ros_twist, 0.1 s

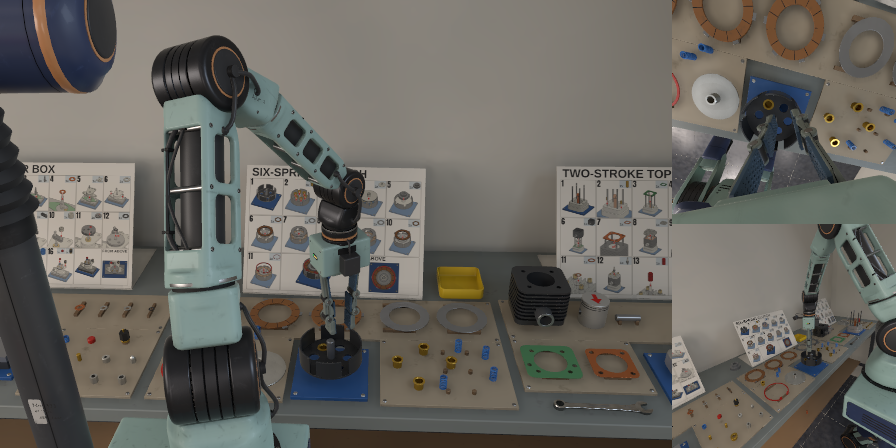R 422 -127 109, 1 1 -100, 50 -87 0, 27. Base. Camera -544 -196 824, 88 7 -47, 7 -100 -2

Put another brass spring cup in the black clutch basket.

twist: {linear: {x: 0.010, y: -0.248, z: -0.021}, angular: {x: 0.00, y: 0.00, z: 0.04}}
gripper: {position: 0.027}
cmd_vel: {linear: {x: 0.000, y: 0.000}, angular: {z: 0.00}}
